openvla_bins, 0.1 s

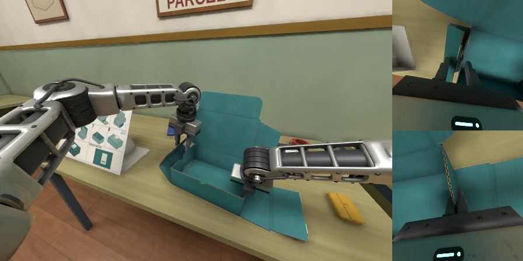R 182 200 468, 19 60 78, 91 20 -37, 3. L -54 59 520, -15 84 52, 86 37 -34, 36. Base. Camera 409, 0 -89 -46

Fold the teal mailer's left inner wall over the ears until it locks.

128 128 128 128 128 128 0 136 130 124 121 134 118 83 128 128 128
